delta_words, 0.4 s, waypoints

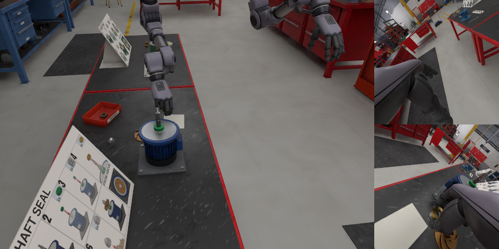R -96 629 1033, 0 100 1, 39 1 -92, 19, tips 15 29 124, 22 64 125, 5 63 125, -11 40 59, -27 38 54. L 510 370 1032, 0 100 0, -31 0 95, 96, tips 15 12 123, 26 -105 124, 5 -106 125, -16 -106 122, -40 -102 103. Base. Camera 1520, 0 56 83, 100 1 0

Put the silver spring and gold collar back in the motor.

R left 3 up 82 near 59 cw 5 close 15t502520493i499489497m500490496r500501498l500502497 L right 0 B500500500
